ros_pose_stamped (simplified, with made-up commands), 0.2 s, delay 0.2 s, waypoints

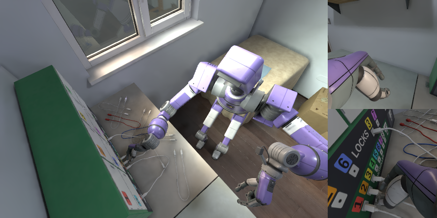R 678 -350 44, 81 4 -59, -21 -91 -35, 8, tips 15 31 124, 16 63 126, 6 44 75, -10 40 66. L 540 202 302, 43 -44 -79, -85 -50 -19, 13, tips 15 -27 124, 15 -67 125, 6 -44 74, -10 -40 66. Base. Camera 717 36 1006, -40 -37 -84, -59 81 -7
right_pose: {position: {x: 0.6777, y: -0.3504, z: 0.0439}, orientation: {x: -0.874, y: 0.177, z: -0.440, w: 0.109}}
right_gripper: {position: 0.0076}
right_thumb: {thumb_x: 0.0150, thumb_y: 0.0307, thumb_z: 0.1241}
right_index: {index_x: 0.0155, index_y: 0.0626, index_z: 0.1257}
right_middle: {middle_x: 0.0057, middle_y: 0.0440, middle_z: 0.0747}
right_ring: {ring_x: -0.0100, ring_y: 0.0401, ring_z: 0.0660}
left_pose: {position: {x: 0.5397, y: 0.2017, z: 0.3018}, orientation: {x: 0.807, y: -0.495, z: 0.314, w: 0.077}}
left_gripper: {position: 0.0128}
left_thumb: {thumb_x: 0.0152, thumb_y: -0.0273, thumb_z: 0.1241}
left_index: {index_x: 0.0151, index_y: -0.0665, index_z: 0.1252}
left_middle: {middle_x: 0.0064, middle_y: -0.0436, middle_z: 0.0741}
left_ring: {ring_x: -0.0099, ring_y: -0.0397, ring_z: 0.0661}
base: {forward: 0.0000, left: 0.0000, turn_left: 0.000}

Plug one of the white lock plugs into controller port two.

right_pose: {position: {x: 0.6556, y: -0.3540, z: 0.0539}, orientation: {x: -0.874, y: 0.179, z: -0.438, w: 0.112}}
right_gripper: {position: 0.0121}
right_thumb: {thumb_x: 0.0150, thumb_y: 0.0277, thumb_z: 0.1241}
right_index: {index_x: 0.0155, index_y: 0.0656, index_z: 0.1247}
right_middle: {middle_x: 0.0055, middle_y: 0.0442, middle_z: 0.0749}
right_ring: {ring_x: -0.0100, ring_y: 0.0406, ring_z: 0.0656}
left_pose: {position: {x: 0.5395, y: 0.2016, z: 0.3021}, orientation: {x: 0.806, y: -0.494, z: 0.316, w: 0.080}}
left_gripper: {position: 0.0130}
left_thumb: {thumb_x: 0.0156, thumb_y: -0.0264, thumb_z: 0.1244}
left_index: {index_x: 0.0149, index_y: -0.0662, index_z: 0.1251}
left_middle: {middle_x: 0.0063, middle_y: -0.0439, middle_z: 0.0733}
left_ring: {ring_x: -0.0099, ring_y: -0.0405, ring_z: 0.0658}
base: {forward: 0.0000, left: 0.0003, turn_left: 0.000}
